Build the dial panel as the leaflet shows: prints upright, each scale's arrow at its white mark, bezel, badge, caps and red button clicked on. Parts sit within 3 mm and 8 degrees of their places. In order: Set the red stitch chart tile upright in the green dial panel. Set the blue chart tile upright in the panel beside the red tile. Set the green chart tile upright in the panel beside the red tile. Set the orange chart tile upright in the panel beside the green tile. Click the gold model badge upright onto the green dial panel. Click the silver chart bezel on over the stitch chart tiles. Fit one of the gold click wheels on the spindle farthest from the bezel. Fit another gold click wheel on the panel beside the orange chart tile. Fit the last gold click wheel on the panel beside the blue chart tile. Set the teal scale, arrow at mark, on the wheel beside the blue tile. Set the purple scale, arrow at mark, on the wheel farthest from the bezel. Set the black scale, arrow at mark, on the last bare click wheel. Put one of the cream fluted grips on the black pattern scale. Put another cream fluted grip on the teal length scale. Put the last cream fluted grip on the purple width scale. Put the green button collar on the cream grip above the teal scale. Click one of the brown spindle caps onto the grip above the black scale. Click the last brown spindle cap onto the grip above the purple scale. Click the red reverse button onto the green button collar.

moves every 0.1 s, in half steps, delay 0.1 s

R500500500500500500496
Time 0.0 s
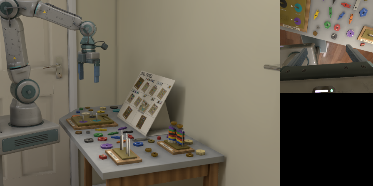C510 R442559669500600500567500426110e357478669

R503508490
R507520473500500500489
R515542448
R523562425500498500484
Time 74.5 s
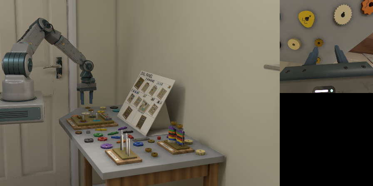C510 R421615811499600499420499440046e365508767

R497512571
R498506544
R500502520
hold
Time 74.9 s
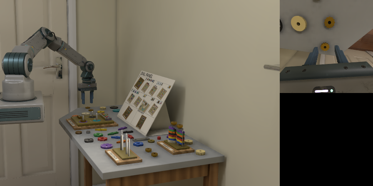C510 R420618824499600500420499440046e367515770

hold
hold
hold
R500510500500496500500
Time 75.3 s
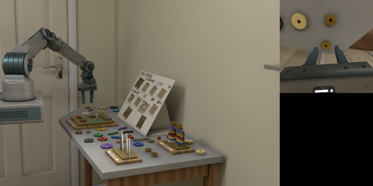C510 R420618825499600500420499440046e367515770

R500520502500494500500
R502528502500494498500e499524508
R502528500
R500524500500498500500
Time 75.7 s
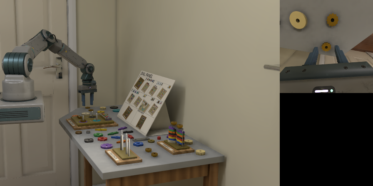C510 R420622825500600500422500437046e367519771

R500518500
R500510500
hold
hold
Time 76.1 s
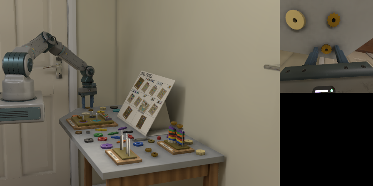C510 R420625825500600500422500437046e368520771

hold
R502500500500500500460
R502500500500500500460
R500500500500500500465
hold
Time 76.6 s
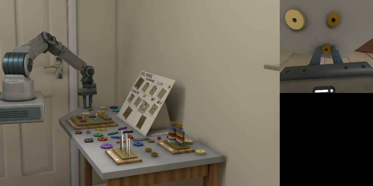C510 R420625825500600500422500437028e368520771

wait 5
R503480490
R506462475
R513454432
R521462389
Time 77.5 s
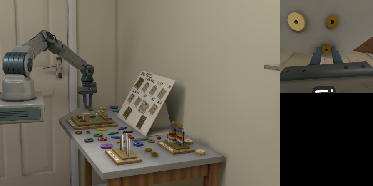C510 R421620822500600500423500437028e367513769

R529468363500502500500e503412466
R530468358
R528470359498502500500
R528470359
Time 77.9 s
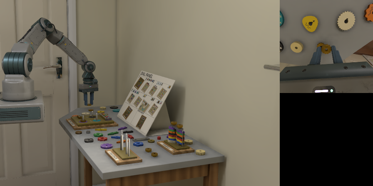C510 R426614796500600501422500438028e369495761

R530472356498502500500
R530472356e535440448
R528470359e537444446
R527472363498502500500e539450446
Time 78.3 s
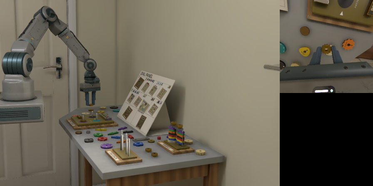C510 R432608767500600500421500438028e377482751

R526482377e543460451
R522496397e542476462
R514510434e536492478
R507518465e525504493
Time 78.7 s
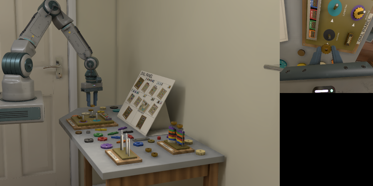C510 R437606744500600500421500439028e385477742

R501514488e514506501
Re504504502
R500500500
hold
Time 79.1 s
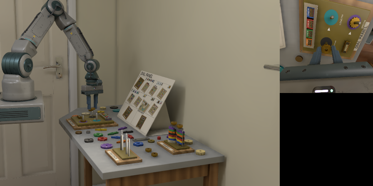C510 R437608742500600500421500439028e387477743

hold
R500504500
R500506500
R502508500
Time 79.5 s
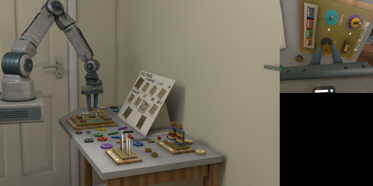C510 R437608742500600500421500439028e387478743

R502508500
R500508500502500500500
R500510500
R500514500
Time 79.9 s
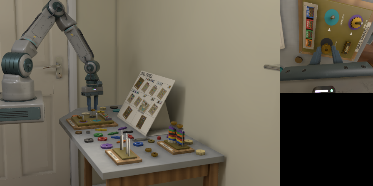C510 R438610742500600500421500439028e389479743

R500520500
R500524500
R500524500
R500524500
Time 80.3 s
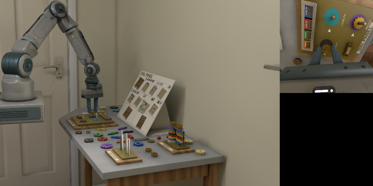C510 R438614742500600500421500439028e392481744

R500522500
R500518500
R500510500
R500504500
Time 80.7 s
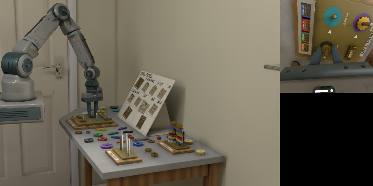C510 R438618742500600500421500439028e394483745

hold
hold
R500502500500500500511
hold
hold
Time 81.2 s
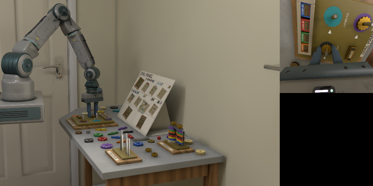C510 R438619742500600500421500439039e395484745

hold
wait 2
R500478504
R497458514500498500500
R491452555500494500500
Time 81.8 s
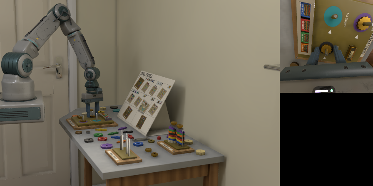C510 R438616742500600500421500439039e392481744

R485466596500490500504e431506535
R482488626500486500500
R481506633500484500503
R481516633500484500500
